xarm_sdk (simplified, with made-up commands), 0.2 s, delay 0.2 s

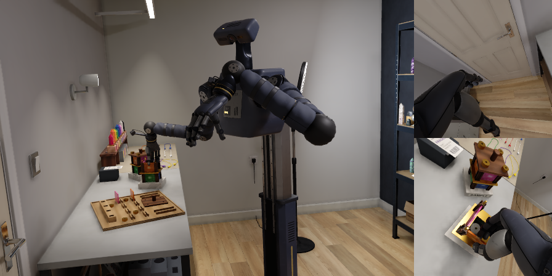R 194 -737 147, 17 17 -97, -50 -83 -24, 13, tips 18 27 125, 20 55 124, 5 56 123, -13 68 122, -28 70 110. L 457 320 436, 0 0 -100, -100 0 0, 96, tips 15 12 123, 21 -106 124, 4 -106 125, -13 -107 122, -28 -104 102. Base. Camera 1070 1307 625, -52 -84 -16, -84 54 -6
right.set_servo_cartesian([194.5, -737.3, 147.0, -166.1, -3.2, -32.1])
right.set_gripper_position(119)
right.move_thumb(18.2, 27.4, 124.9)
right.move_index(20.2, 55.3, 123.5)
right.move_middle(4.6, 56.4, 122.7)
right.move_ring(-12.7, 68.1, 121.6)
right.move_little(-27.9, 69.6, 109.6)
left.set_servo_cartesian([456.8, 319.5, 435.6, 179.8, 0.1, -89.9])
left.set_gripper_position(850)
left.move_thumb(15.0, 12.0, 123.1)
left.move_index(21.1, -105.7, 124.2)
left.move_middle(4.0, -106.2, 125.3)
left.move_ring(-12.6, -106.9, 121.5)
left.move_little(-28.2, -104.4, 102.2)
base.move(0.0, 0.0, 0.0)

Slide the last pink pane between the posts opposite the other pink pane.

right.set_servo_cartesian([194.9, -737.3, 147.1, -166.1, -3.3, -32.0])
right.set_gripper_position(175)
right.move_thumb(14.7, 26.8, 124.2)
right.move_index(20.9, 61.0, 124.6)
right.move_middle(4.6, 61.3, 124.8)
right.move_little(-27.8, 69.8, 109.6)
left.set_servo_cartesian([456.9, 319.5, 435.5, 179.8, 0.1, -89.9])
